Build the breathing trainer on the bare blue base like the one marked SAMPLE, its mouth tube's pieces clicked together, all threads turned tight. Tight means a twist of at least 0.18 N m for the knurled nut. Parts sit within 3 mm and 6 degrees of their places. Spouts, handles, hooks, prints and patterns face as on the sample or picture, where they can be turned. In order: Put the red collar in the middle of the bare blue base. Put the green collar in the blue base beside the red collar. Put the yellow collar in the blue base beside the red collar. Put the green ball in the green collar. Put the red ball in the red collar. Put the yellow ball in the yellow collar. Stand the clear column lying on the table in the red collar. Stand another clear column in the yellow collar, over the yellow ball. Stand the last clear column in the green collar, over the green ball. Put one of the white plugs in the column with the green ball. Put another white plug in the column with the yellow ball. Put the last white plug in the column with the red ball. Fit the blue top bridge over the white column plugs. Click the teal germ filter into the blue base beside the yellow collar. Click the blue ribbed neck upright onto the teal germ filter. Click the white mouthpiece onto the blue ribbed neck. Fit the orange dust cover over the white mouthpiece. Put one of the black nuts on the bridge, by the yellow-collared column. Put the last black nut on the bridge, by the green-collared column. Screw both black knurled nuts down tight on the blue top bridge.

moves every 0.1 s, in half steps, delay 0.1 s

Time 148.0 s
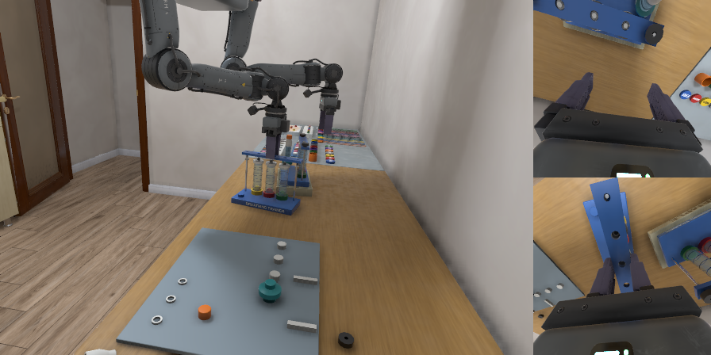C518 R510569511500600500537500593029e441504462 L562555572500600500498500600094e472503568

R500512500
R500512498
R500512500
hold
hold
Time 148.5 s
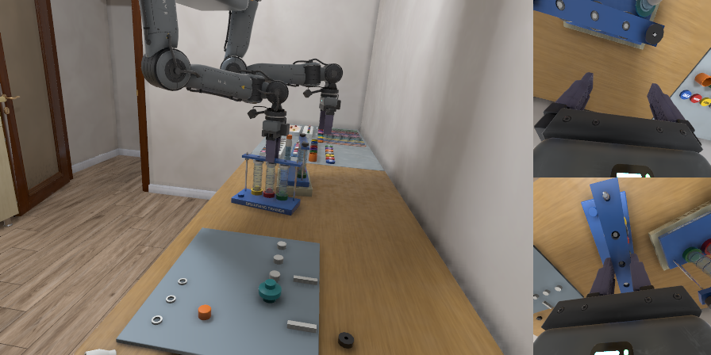C518 R510571511500600500537500593029e440503464 L562555572500600500498500600094e472503568

R500504500
R500498500
R500492500
R500484500
R500480500
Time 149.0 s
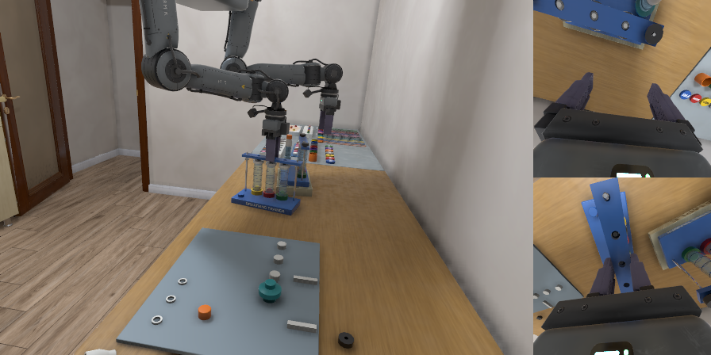C518 R510569511500600500537500593029e441504462 L562555572500600500498500600094e472503568

R500478500
R500478500
R500480500500500502500
R498488500
R500496500
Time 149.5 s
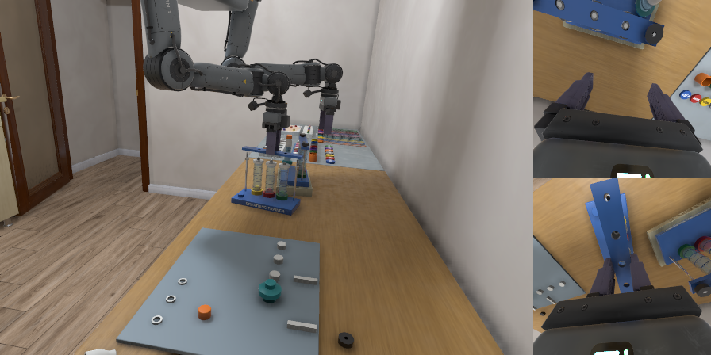C518 R510564511499600500537500593029e443504459 L562555572500600500498500600094e472503568

hold
hold
R500506498
R500512498
R500514500
R500510500
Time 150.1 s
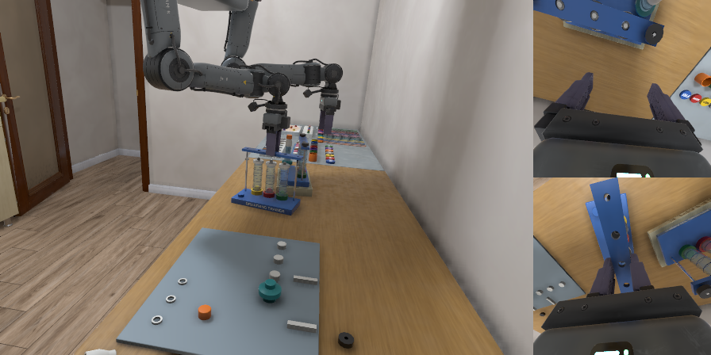C518 R510566511499600500537500593029e442504460 L562555572500600500498500600094e472503568

R500508500
R500508500
hold
hold
hold
R500506500
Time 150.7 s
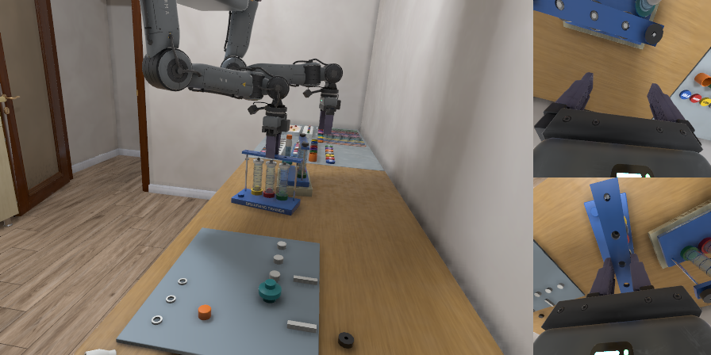C518 R510568511499600500537500593029e441504461 L562555572500600500498500600094e472503568

R500514500
R500516500
R500512500
R500512500
R500512500
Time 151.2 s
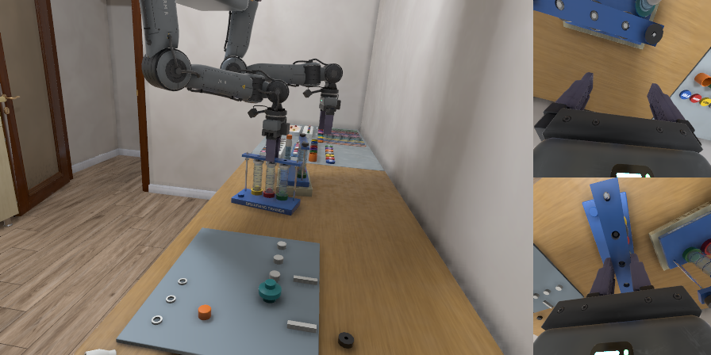C518 R510571511499600500537500593029e440504463 L562555572500600500498500600094e472503568

hold
hold
R500504498
R500498500
R500492500
R500484500
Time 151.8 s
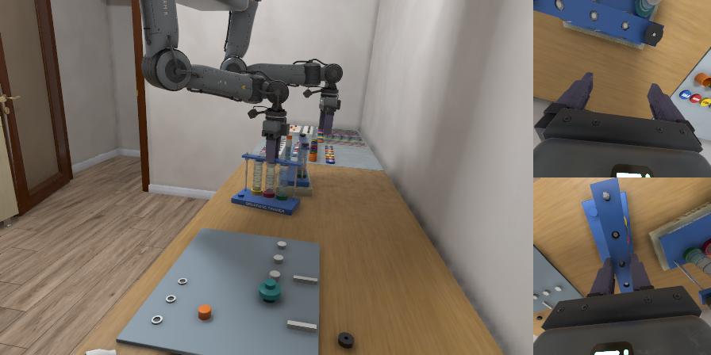C518 R510571511499600500537500593029e441504463 L562555572500600500498500600094e472503568

R500480500
R500478500
R500478500
R500480500
hold
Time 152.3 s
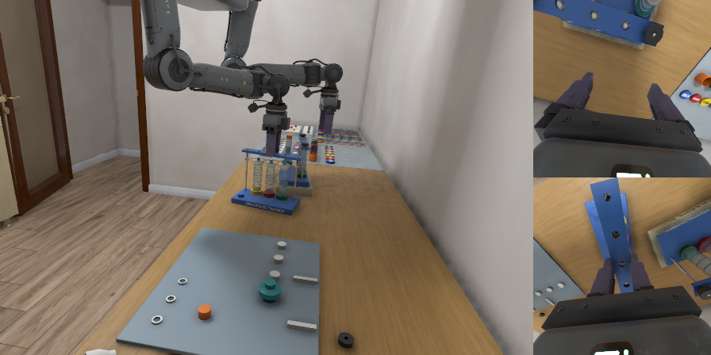C518 R510565511499600500537500593029e443504459 L562555572500600500498500600094e472503568

hold
R500500500
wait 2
R500506500
R502512502
R502512502
